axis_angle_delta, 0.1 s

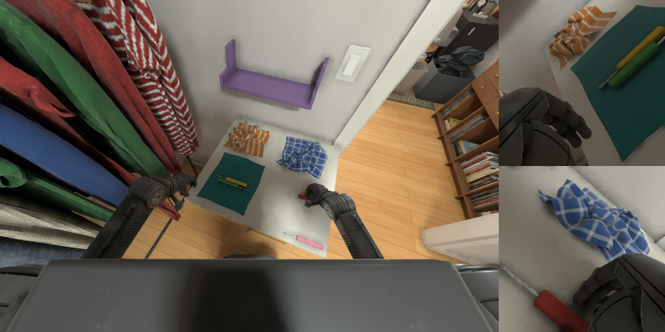R 394 -236 836, 2 13 -99, 98 -18 0, 30, tips 13 18 104, 18 60 105, 3 61 105, -10 61 102, -23 63 92. L 396 247 893, 0 0 -100, -93 38 -1, 29, tips 12 -18 105, 18 -60 105, 3 -60 105, -11 -60 102, -23 -62 92. Base. Head 0 57. Camera 125 25 1497, 54 -1 -84, 0 -100 2

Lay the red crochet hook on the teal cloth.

right position: 0.0 0.0 -0.3; rotation: 0.14 -0.14 -0.98 0.1; gripper: 2.9; thumb: 0.0 0.0 0.0; index: 0.0 -0.1 0.0; middle: 0.0 0.0 0.0; ring: 0.0 0.0 0.0; little: 0.0 0.0 0.0
left position: 0.0 0.0 0.0; gripper: 2.9; thumb: 0.0 0.0 0.0; index: 0.0 0.0 0.0; middle: 0.0 0.1 0.0; ring: 0.0 0.0 0.0; little: 0.0 0.0 0.0
